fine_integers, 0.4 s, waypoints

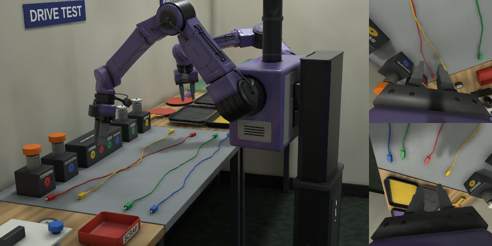R 523 -309 170, 9 -27 -96, 81 58 -9, 34. L 533 283 143, 6 22 -97, -84 54 7, 34. Base. Camera -477 1552 622, 46 -85 -26, -88 -47 -3
52330,-30930,17031,13156,26102,-2935,3359,53256,28349,14275,-14193,26134,2447,3368,0,0,0

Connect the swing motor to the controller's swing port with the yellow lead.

59198,-30837,8436,18132,21531,-4029,3359,51358,38928,7780,-19552,21450,3514,3368,0,0,2
